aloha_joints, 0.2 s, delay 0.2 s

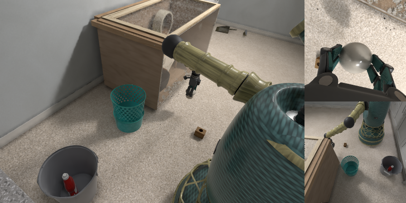R joints 97 8 -54 98 -92 53 -107, 530 -706 234, 0 0 -100, 7 -100 0, 81. Torso joints 165. Camera 225 480 1161, 36 -65 -67, -84 -54 7
[1.691, 0.136, -0.951, 1.712, -1.612, 0.924, -1.865, 0.72, 0.165]

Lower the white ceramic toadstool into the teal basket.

[1.779, -0.025, -0.941, 1.854, -1.625, 0.921, -1.809, 0.63, 0.165]
